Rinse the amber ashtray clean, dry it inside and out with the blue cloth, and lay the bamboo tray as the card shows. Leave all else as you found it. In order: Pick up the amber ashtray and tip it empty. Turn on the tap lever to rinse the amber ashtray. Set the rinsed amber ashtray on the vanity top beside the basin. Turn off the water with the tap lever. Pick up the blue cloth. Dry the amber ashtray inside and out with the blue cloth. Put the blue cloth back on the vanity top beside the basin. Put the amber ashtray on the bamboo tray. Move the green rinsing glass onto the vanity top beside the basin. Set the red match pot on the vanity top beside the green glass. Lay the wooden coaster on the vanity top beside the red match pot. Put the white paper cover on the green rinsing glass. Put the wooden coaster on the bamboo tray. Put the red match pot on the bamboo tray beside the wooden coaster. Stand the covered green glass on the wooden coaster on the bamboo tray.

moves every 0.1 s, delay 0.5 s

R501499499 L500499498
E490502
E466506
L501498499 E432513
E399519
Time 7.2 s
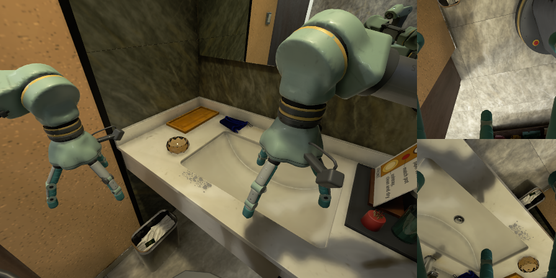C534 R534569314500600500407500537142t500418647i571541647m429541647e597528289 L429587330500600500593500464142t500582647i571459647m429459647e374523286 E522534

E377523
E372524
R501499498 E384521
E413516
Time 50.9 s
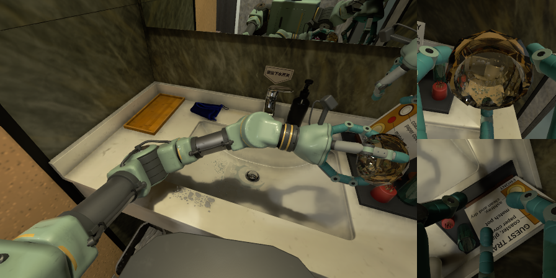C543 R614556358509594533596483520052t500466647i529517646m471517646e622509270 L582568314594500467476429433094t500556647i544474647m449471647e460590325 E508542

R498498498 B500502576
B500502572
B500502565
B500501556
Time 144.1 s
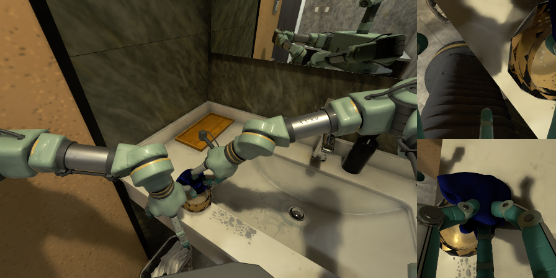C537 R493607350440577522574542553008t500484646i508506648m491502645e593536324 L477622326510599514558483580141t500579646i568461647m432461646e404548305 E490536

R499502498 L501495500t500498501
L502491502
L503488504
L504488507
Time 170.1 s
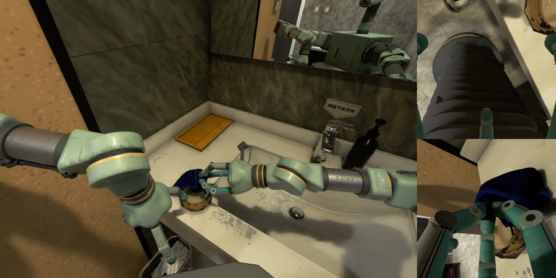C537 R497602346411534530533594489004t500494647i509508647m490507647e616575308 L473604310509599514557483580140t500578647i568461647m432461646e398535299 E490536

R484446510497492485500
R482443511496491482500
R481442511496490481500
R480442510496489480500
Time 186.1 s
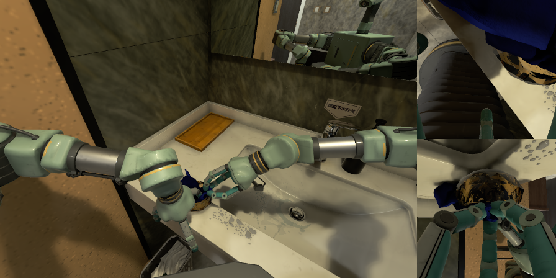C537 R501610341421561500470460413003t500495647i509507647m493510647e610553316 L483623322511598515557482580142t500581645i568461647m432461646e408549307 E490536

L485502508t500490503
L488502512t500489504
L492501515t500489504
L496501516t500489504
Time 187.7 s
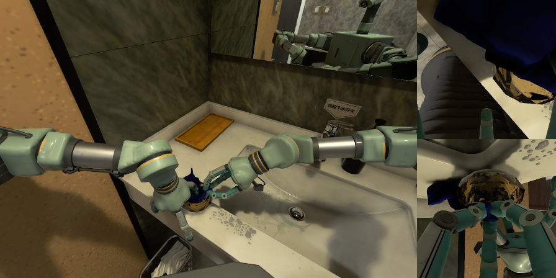C536 R501610342421561499470460413003t500495647i509507647m493510647e610553316 L481622329511598515557481580136t500572648i568461647m432461646e407549306 E490536

Lt500507498
hold
Lt500506498
hold
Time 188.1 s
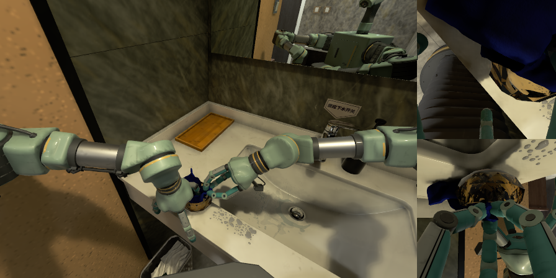C536 R501610342421561500470460413003t500495647i509507647m493510647e610553316 L482622329511598515557481580138t500574648i568461647m432461646e408549307 E490536

hold
hold
Lt500502500
Lt500501500
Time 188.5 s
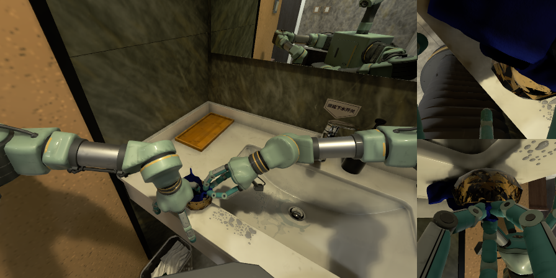C537 R501610342421561500470460413003t500495647i509507647m493510647e610553316 L482622329511598514557482580141t500578646i568461647m432461646e408549307 E490536

hold
Lt500499500
hold
R499501499501499500500 L504500497499500501500
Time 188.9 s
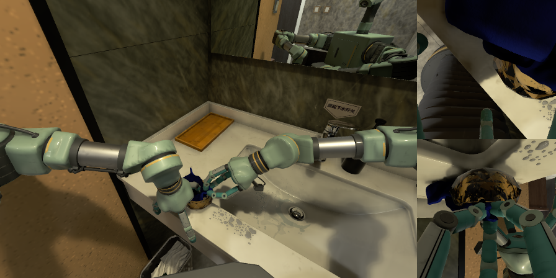C537 R501610342421561500470460413003t500495647i509507647m493510647e610553316 L482622329511598514558482580142t500580646i568461647m432461646e408549307 E490536

L509501494
L510501488t500499501
Ri460475459 L508500483499500501500t500499501
L503500480t500498501
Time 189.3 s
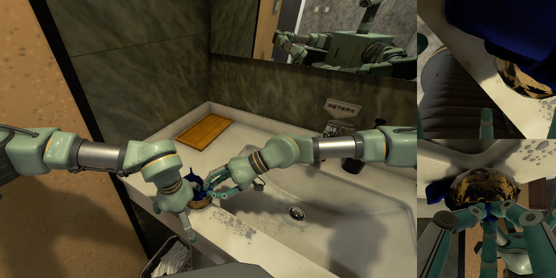C537 R501610342421561500470460413003t500495647i509507647m493510647e610553316 L482622329511598514558482580142t500580646i568461647m432461646e408549307 E490536

L498499479
L492499481
L486499483t500496501
L482499487t500494502
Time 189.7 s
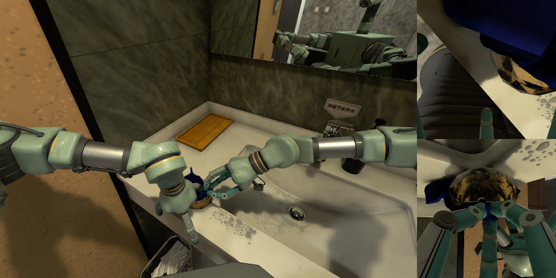C537 R501610342421561499471461413003t500495647i509507647m493510647e610553316 L484622327510599514557483581142t500580646i568461647m432461646e410549308 E490536

R499501499 L480499492t500492502
L479499498
L480499504t500490503
L482499510t500490503
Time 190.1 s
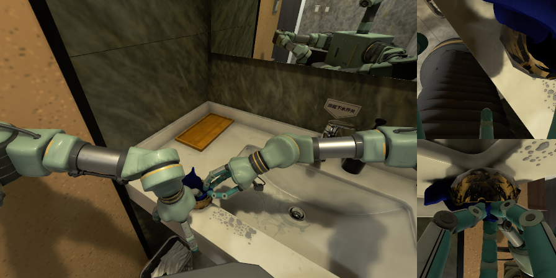C537 R501610341421561499471461413003t500495647i509507647m493510647e610553316 L482622321510599514556483581142t500583645i568461647m432461646e408549307 E490536

L485498514t500488503
L490498517t500488504
L495498519t500488504
L502499518t500491503
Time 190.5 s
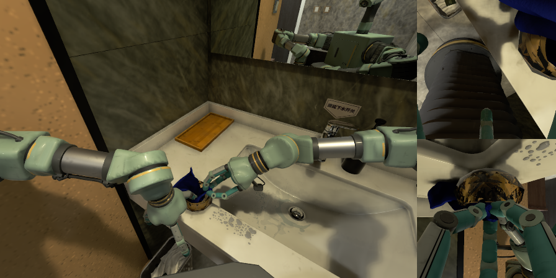C537 R501610342421561499471461413003t500495647i509507647m493510647e610553316 L477622321510599514558483580142t500583645i568461647m432461646e403548304 E490536

R500501499 L508499517
L513499514t500496501
L517498510t500499500
L519498503t500502499
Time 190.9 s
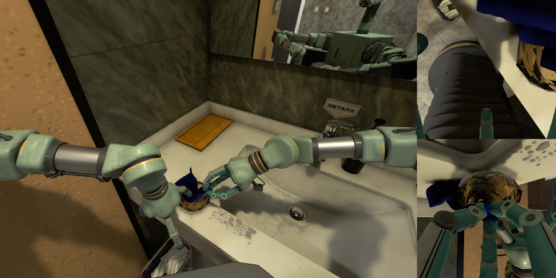C537 R501610342421561499471461413003t500495647i509507647m493510647e610553316 L474621326510599513559484579139t500576647i568461647m432461646e401548303 E490536

L519498497t500505499
L516498491t500507498
L513498486t500508498
L509497483t500509498
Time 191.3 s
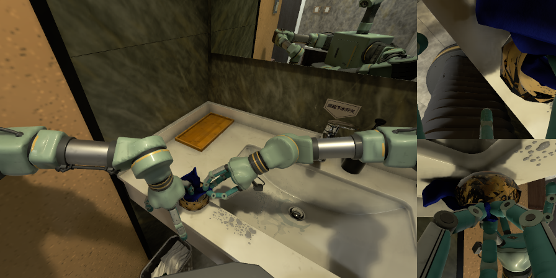C536 R501610342421561499471461413003t500495647i509507647m493510647e610553316 L477621331510599513558483580134t500569649i568461647m432461646e405548305 E490536

L506497481t500508498
L502496479t500507498
L500496478t500505498
L494496480
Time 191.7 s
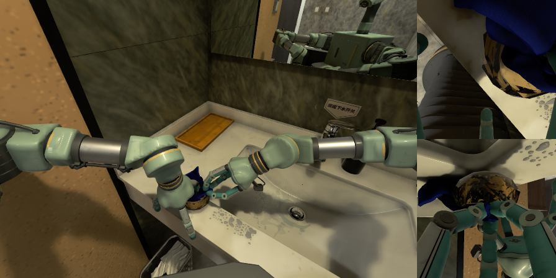C537 R501610342421561499471461413003t500495647i509507647m493510647e610553316 L482621329509599513557484581136t500572648i568461647m432461646e410548307 E490536

L490495482
L490496488
Lt500498501
Lt500496501
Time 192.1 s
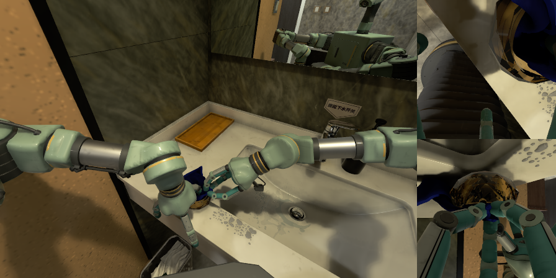C537 R502610341421561499471461413003t500495647i509507647m493510647e610553316 L483620323509599513556484582142t500580646i568461647m432461646e410547307 E490536

Lt500494502
Lt500493502
Lt500493503
Lt500493503
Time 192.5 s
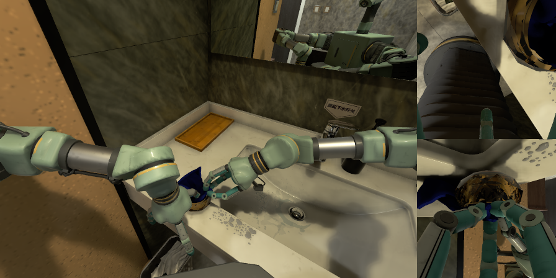C537 R501610341421561499471461413003t500495647i509507647m493510647e610553316 L481619319509599513557484581142t500584644i568461647m432461646e407547306 E490536

Lt500493503
Lt500493502
L495498497t500493502
R500501499500501499500 L488497496501501499500t500493502
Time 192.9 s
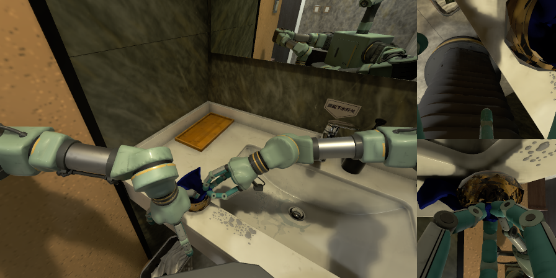C537 R501610341421561499471461413003t500495647i509507647m493510647e610553316 L480619319509599513557484581142t500582645i568461647m432461646e407547306 E490536

L481496498t500493502
L479496502
L480496508501501500500
L484497514
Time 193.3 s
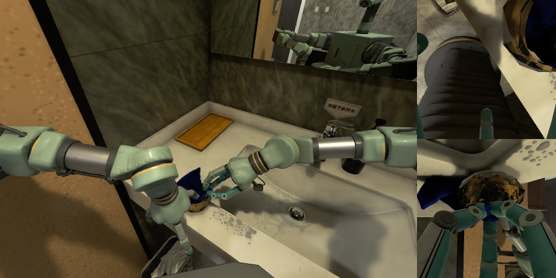C537 R501610341421561499471461413003t500495647i509507647m493510647e610553316 L480619319509599513557484581141t500579646i568461647m432461646e407547306 E490536

L489497518t500493502
L495498520
L500498520t500493502
L506498519
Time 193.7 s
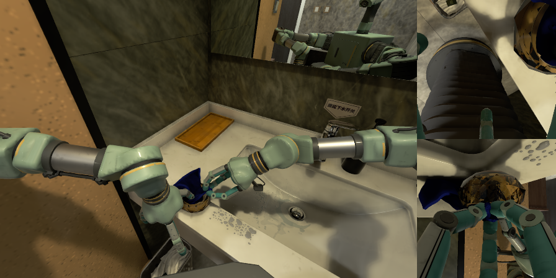C537 R501610342421561500470461413003t500495647i509507647m493510647e610553316 L475618320510598514558482580141t500579646i568461647m432461646e401546303 E490536

L511497516
L516497512t500499500
L520497505t500501499
L521497498t500504499
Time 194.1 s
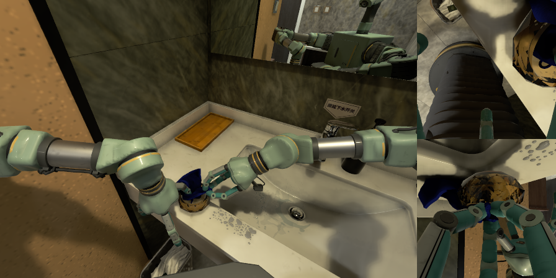C537 R501610342421561500470461413003t500495647i509507647m493510647e609553316 L473618326510598514559482579139t500576647i568461647m432461646e400546302 E490536

L517495493t500500498i495502500m505503500
L509492493
R499501498 L501486492i496502500
L495478490t500501500i497502501m503502501
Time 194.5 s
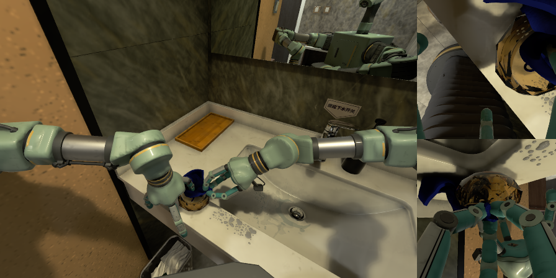C537 R501610342421562500470461413003t500495647i509507647m493510647e610553316 L478617331510598514558483579136t500571648i568461647m432461646e405546305 E490536

R499498499 L490471484t500489502i482511503m518510503
R500493500 L486467476t500500501i496503501m505503501
R500482502 L482468466t500488501i483510501m518510501
R500468505t500533475i461476461m535474462 L480471459t500506499i508495498m492495498
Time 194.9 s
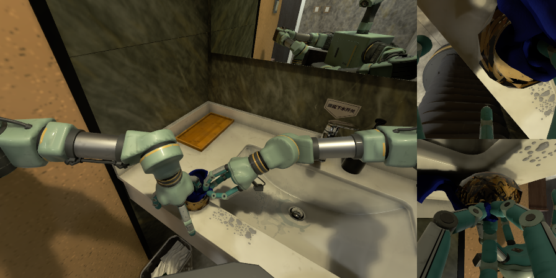C537 R501610341421562500470461413003t500495647i509507647m493510647e610553316 L482615329510598514558483580128t500570647i563463647m437464647e409544306 E490536

R499456508t500528480i466479470m530477471 L480476458t500505498e478481482
R497450511502499499500t500523486i472482479m524480480 L484482465
R492447517504497497500t500518489i477485484m519483485 L489488476
R484446526507495495500 L494493487i502499499
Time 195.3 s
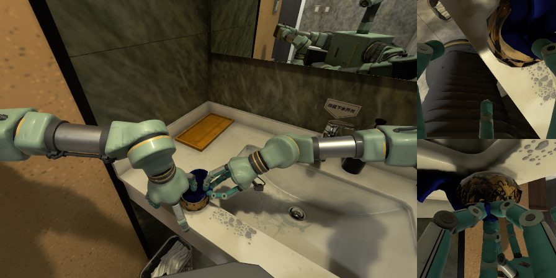C537 R501609342421562500470461413003t500495647i509507647m493510647e610552316 L478606322510598515558482580109t500566648i553469649m448470649e404538303 E490536

R478446533509494493500t500519489e464464518
R473447537511493492500
R472447538512492491500
R472448537512492491500
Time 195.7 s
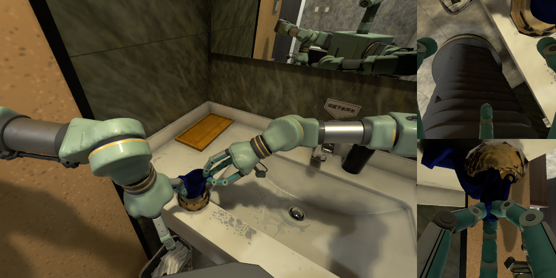C537 R501594346422563500470463412004t500494647i510507648m492510648e609545316 L473599311510598515558482580124t500570646i560465647m440465647e398532298 E490536

R475452533511493492500
R480462526509494494500
R486474517507496496500
R493486509
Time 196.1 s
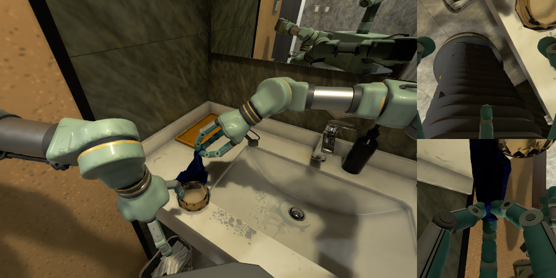C537 R494578357427569501475475407004t500494647i510507648m492509648e597534321 L473599310510598514558482580125t500571646i561465647m439465647e398532297 E490536

hold
hold
R500498499
hold
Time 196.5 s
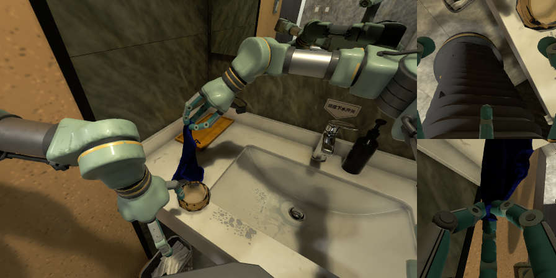C537 R487565367433574504480487403004t500494647i510507648m492509648e584525324 L473599310510598514558482580125t500571646i561464647m439465647e398532297 E490536

hold
hold
hold
hold
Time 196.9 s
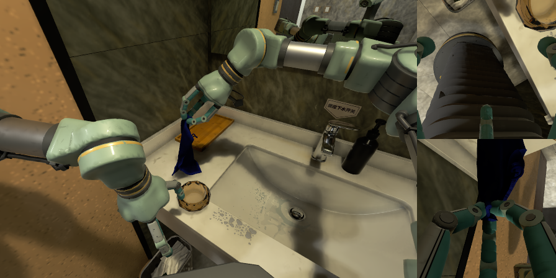C537 R486564368433574504481489403004t500494647i510507648m492509648e583524324 L473599310510598514558482580125t500571646i561464647m439465647e398532297 E490536

hold
hold
hold
hold
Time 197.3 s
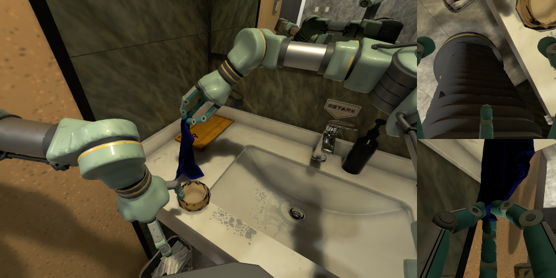C537 R486564368433574505481489403004t500494647i510507648m492509648e583524324 L473599310510598514558482580125t500571646i561464647m439465647e398532297 E490536

hold
hold
hold
hold
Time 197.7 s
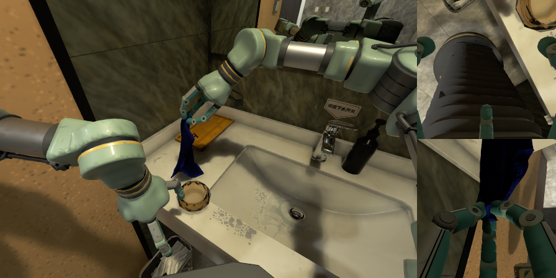C537 R486564368433574505481489403004t500494647i510507648m492509648e583524324 L473599310510598514558482580125t500571646i561464647m439465647e398532297 E490536

hold
hold
hold
hold
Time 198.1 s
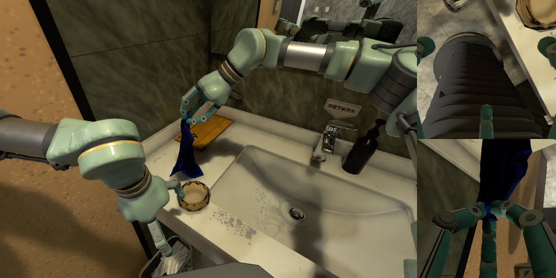C537 R486564368433574505481489403004t500494647i510507648m492509648e583524324 L473599310510598514558482580125t500571646i561464647m439465647e398532297 E490536

hold
hold
hold
hold
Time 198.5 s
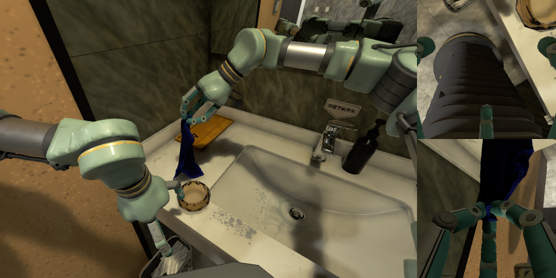C537 R486564368433574505481489403004t500494647i510507648m492509648e583524324 L473599310510598514558482580125t500571646i561464647m439465647e398532297 E490536

hold
R504496503502499498500 L503499504499500500500t500498500i499501500
R508492508505497497500 L507500511498501501500t500492501i492505501m507504501
R516485517510495494500 L513501525496501502500t500498500i498501500m502501500
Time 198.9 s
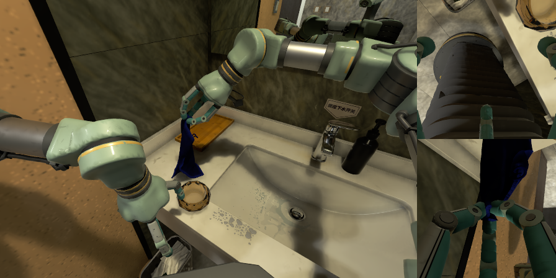C537 R486564368433574505481489403004t500494647i510507648m492509648e583524324 L473599310510598514558482580125t500571646i561464647m439465647e398532297 E490536

R522480524514493492500 L520502536495502504500t500494501i492504501m507505501
R526477529518491490500 L525502546494502505500t500502499i502499499m498499499
R527476530518491490500 L527502550494502505500t500502500
R523480525516492491500 L527502550494502505500
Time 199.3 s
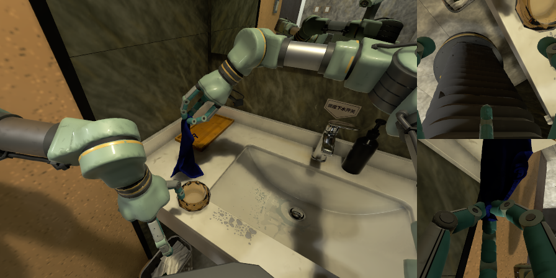C537 R487563369434575505481491402004t500494648i510507648m492509648e583524324 L473599311510599514558483580121t500568647i559466647m440465647e399532298 E490536

R518484518512494493500 L526502547494502504500i502499500
R510490509 L521501538495502504500
R504494504 L515501527
L508500515
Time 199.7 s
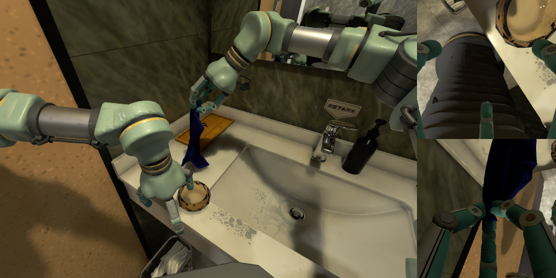C537 R494557378441579513490509401004t500494648i510507648m492509648e581519323 L480600324505600507560492579116t500566647i557467647m443467647e410532304 E490536

hold
L500499501500500500500
hold
hold
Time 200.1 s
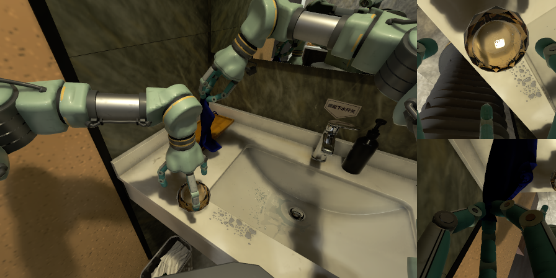C537 R499554383444581518496519402004t500493648i510507648m492509648e580517322 L487601337500600500562500578120t500568647i559466647m441466646e423532309 E490536

hold
hold
hold
hold
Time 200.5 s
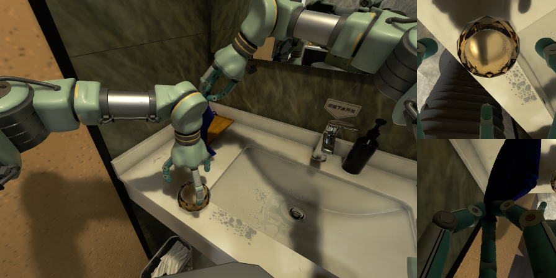C537 R499553383445581518496520402004t500493648i510507648m492509648e580517322 L488601339500600499562500578120t500568647i559466647m441466646e425532309 E490536

hold
hold
hold
hold
